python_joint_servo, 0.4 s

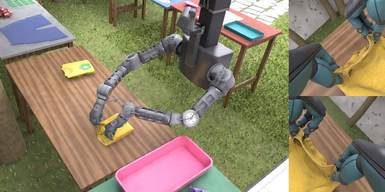R joints 67 18 -69 55 61 -50 7, 734 -81 59, 2 2 -100, 88 48 3, 0, tips 15 36 125, 21 49 125, 3 53 126, -12 47 122. L joints 56 11 -54 65 27 -65 35, 707 49 56, 2 0 -100, -99 14 -2, 0, tips 16 -38 125, 22 -52 126, 9 -53 126, -12 -47 122. Torso joints 294. Base. Camera 1229 1092 1335, -45 -63 -63, -84 54 6
right.servo_j([1.177, 0.309, -1.210, 0.961, 1.059, -0.871, 0.123])
right.gripper.move(0.000)
right.move_thumb(0.015, 0.036, 0.125)
right.move_index(0.021, 0.049, 0.125)
right.move_middle(0.003, 0.053, 0.126)
right.move_ring(-0.012, 0.047, 0.122)
left.servo_j([0.976, 0.197, -0.936, 1.141, 0.466, -1.143, 0.608])
left.gripper.move(0.000)
left.move_thumb(0.016, -0.038, 0.125)
left.move_index(0.022, -0.052, 0.126)
left.move_middle(0.009, -0.053, 0.126)
left.move_ring(-0.012, -0.047, 0.122)
torso.move(0.294)
base.move(0.000, 0.000, 0.000)

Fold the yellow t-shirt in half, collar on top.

right.servo_j([1.206, 0.202, -1.204, 0.765, 1.106, -0.889, 0.018])
right.move_thumb(0.022, 0.082, 0.099)
right.move_index(0.018, 0.023, 0.110)
right.move_middle(0.005, 0.037, 0.118)
left.servo_j([1.015, 0.142, -0.929, 0.993, 0.510, -1.120, 0.541])
left.move_thumb(0.021, -0.084, 0.098)
left.move_index(0.018, -0.026, 0.112)
left.move_middle(0.005, -0.038, 0.118)
